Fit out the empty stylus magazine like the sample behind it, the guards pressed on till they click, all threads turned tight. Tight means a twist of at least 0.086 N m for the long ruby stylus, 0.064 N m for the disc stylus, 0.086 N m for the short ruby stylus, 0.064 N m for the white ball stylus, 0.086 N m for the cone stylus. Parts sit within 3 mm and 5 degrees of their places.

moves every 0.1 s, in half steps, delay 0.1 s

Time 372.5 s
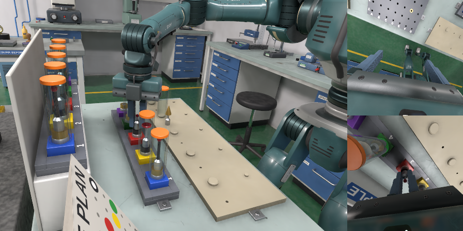C525 R483575391501600501594500467015e516504456 L585518314500600500449500586110e657454297

R500502500500612500500
R500504500501612501500
R500502500503612500500
R500502500501612499500
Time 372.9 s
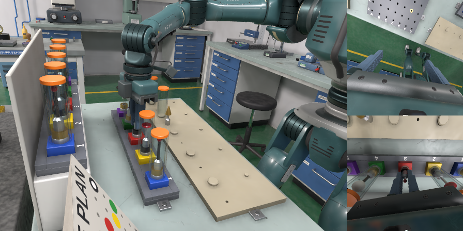C525 R483575391501600501540501408015e516504455 L585518314500600500449500586110e657454297

R500502500500612500500e500494500
R500502500500612500500
R500502500500614500500
R500502500500614500500
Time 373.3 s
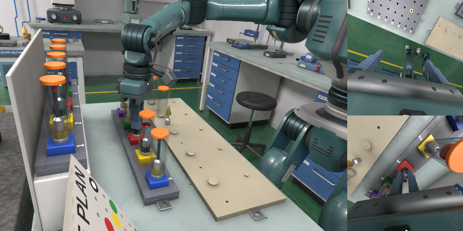C525 R483575391501600501460501408015e516504456 L585518314500600500449500586110e657454297

R500502500501614499500
R500502500501612499500
R500502500501612501500
R500502500501614501500
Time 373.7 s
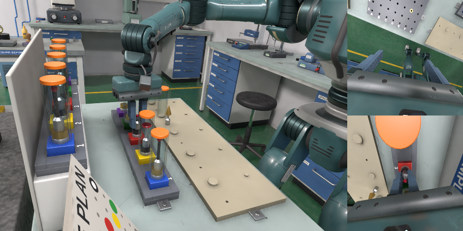C525 R483575391501600501406501467015e516504456 L585518314500600500449500586110e657454297

R500502500500606500500e499492496
R500502500500566500500
R500502500500526500500
hold
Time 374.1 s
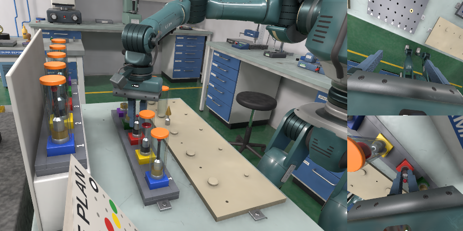C525 R483575391501600501402500517015e516502455 L585518314500600500449500586110e657454297

hold
R500502500500452500510
R500502500500406500500
R499500499500388500500
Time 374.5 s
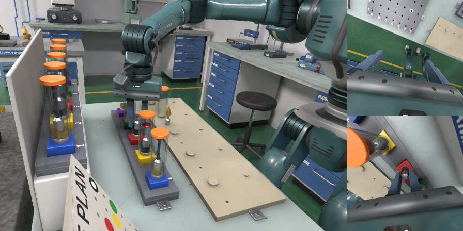C525 R483576391501600501401501485025e516503455 L585518314500600500449500586110e657454297

R500500500500386500500
R500500500499386499500
R500500500499386499500
R500498500500388500500
